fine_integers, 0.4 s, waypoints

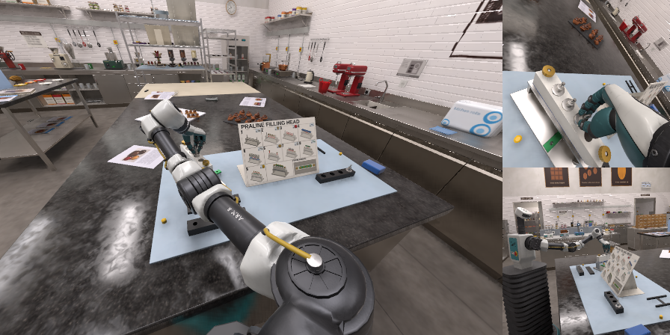R 610 -514 182, 0 0 -100, 10 -99 0, 7, tips 14 34 125, 23 54 125, 5 57 125, -10 43 56, -22 42 51. Base. Head -58 34. Camera 58 -80 563, 41 -70 -58, -85 -53 3
60992,-51450,18166,-31372,-1627,55,656,1418,3371,12454,2329,5403,12536,550,5652,12537,-1040,4311,5576,-2184,4156,5112,0,0,0,-10164,5986

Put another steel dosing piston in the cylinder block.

60976,-51485,17178,-31369,-1491,-102,0,1370,4684,12049,2253,4937,12360,522,4590,12053,-1017,4259,5588,-2103,4066,5178,-14,-14,1,-10069,5981
